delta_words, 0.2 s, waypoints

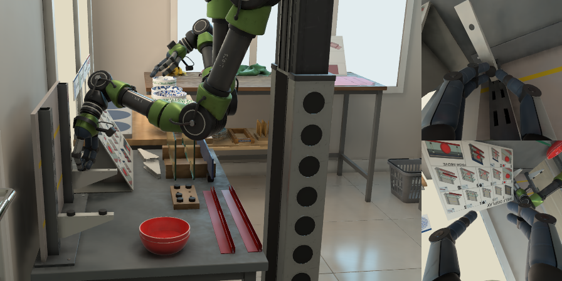R -183 305 1950, -55 53 -65, 59 -31 -75, 52, tips 0 -35 145, 12 34 147, -12 34 147. L -362 509 1497, -14 99 -2, -29 -6 -95, 10, tips 0 15 145, 12 -12 146, -12 -12 147. Base. Camera 591, 1 28 96, 100 -2 0

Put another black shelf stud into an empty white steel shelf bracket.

R near 1 open 1t500500500i500500500m500500500 L right 0 tipaway 0 open 2t500502500i500498500m500498500 B501500500
